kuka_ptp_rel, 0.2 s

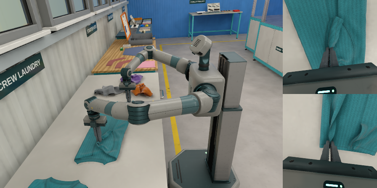R joints 107 41 -112 106 99 -76 -24, 590 -222 824, 0 0 -100, 100 -6 0, 6. L joints 102 33 -109 74 103 -80 -57, 727 261 830, 0 0 -100, -100 10 0, 3. Torso joints 558. Base. Camera 361 1222 1632, 7 -89 -46, -100 -5 -6

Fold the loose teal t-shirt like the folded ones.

R: PTP_REL {A1 -0.40, A2 -0.79, A3 0.26, A4 -2.56, A5 0.47, A6 -0.30, A7 -1.76}
R: GRIP(26.2)
L: PTP_REL {A1 -0.39, A2 -1.60, A3 -0.28, A4 -3.66, A5 0.74, A6 -0.12, A7 -2.08}
L: GRIP(26.5)
